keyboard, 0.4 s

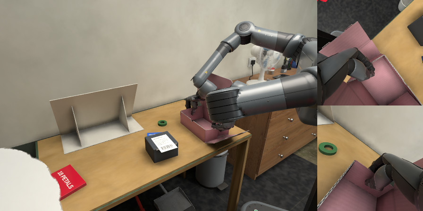R 173 524 1054, -4 99 11, -42 -12 90, 9, tips 15 30 123, 24 56 123, 6 56 123, -14 43 57. L 264 505 858, -42 64 64, -19 -75 63, 0, tips 17 -40 123, 24 -51 124, 6 -49 123, -13 -46 118. Base. Camera 592, -1 41 91, 100 3 0

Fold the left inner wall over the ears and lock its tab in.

R> f8 s1 k1 x9 index 0 1 1 middle 0 1 1 ring 0 0 -1
